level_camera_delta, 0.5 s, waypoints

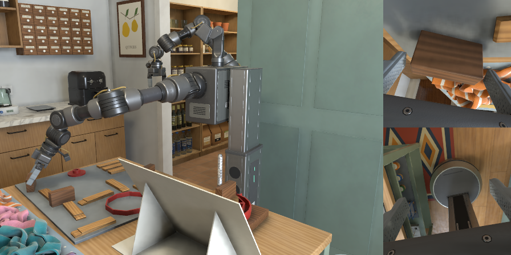R -203 209 1940, 0 100 0, 56 0 83, 110. L -663 503 1279, -54 82 -19, 34 0 -94, 106. Base. Camera 563, 0 22 97, 100 0 0

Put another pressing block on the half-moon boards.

R500500501500500500500 L500502500499500501460 B500500500
